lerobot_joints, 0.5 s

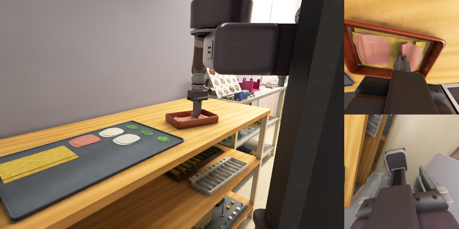R joints -11 16 32 123 0 10 11, 321 -139 1098, 0 0 -100, 0 -100 0, 94. L joints 0 87 3 52 0 38 29, 571 190 902, -1 0 -100, 50 -87 0, 3. Torso joints 925. Base. Camera -437 267 1195, 96 5 -29, 5 -100 2
{"right_j1.pos": -10.8, "right_j2.pos": 15.5, "right_j3.pos": 32.0, "right_j4.pos": 122.5, "right_j5.pos": 0.0, "right_j6.pos": 9.9, "right_j7.pos": 10.7, "right_grip.pos": 100, "left_j1.pos": 0.2, "left_j2.pos": 87.3, "left_j3.pos": 3.2, "left_j4.pos": 51.9, "left_j5.pos": 0.3, "left_j6.pos": 37.8, "left_j7.pos": 29.3, "left_grip.pos": 3, "t1.pos": 924.7, "forward.pos": 0.0, "left.pos": 0.0, "turn_left.pos": 0.0}

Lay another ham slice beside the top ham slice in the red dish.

{"right_j1.pos": -10.8, "right_j2.pos": 15.5, "right_j3.pos": 32.0, "right_j4.pos": 122.5, "right_j5.pos": 0.0, "right_j6.pos": 9.9, "right_j7.pos": 10.8, "right_grip.pos": 100, "left_j1.pos": 0.0, "left_j2.pos": 90.1, "left_j3.pos": 2.3, "left_j4.pos": 48.9, "left_j5.pos": 0.4, "left_j6.pos": 39.1, "left_j7.pos": 29.5, "left_grip.pos": 40, "t1.pos": 924.7, "forward.pos": 0.0, "left.pos": 0.0, "turn_left.pos": 0.0}
